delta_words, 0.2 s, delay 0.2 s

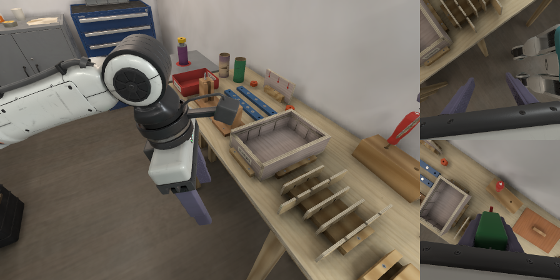R 445 207 335, 6 98 20, 81 7 -58, 42. L -12 344 209, 25 97 0, 1 -1 -100, 78. Base. Head 0 43. Camera 495, 0 68 73, 100 0 0

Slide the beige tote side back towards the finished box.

R right 80 down 40 away 5 tipnear 7 cw 25 tipleft 4 close 10 L right 0 B500500500 E501500
